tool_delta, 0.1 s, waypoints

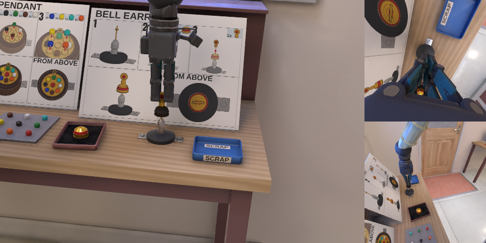R -30 310 870, 1 100 0, -9 0 -100, 3. Camera 425, 2 40 92, 100 -5 0

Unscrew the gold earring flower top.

R500499499500500463497
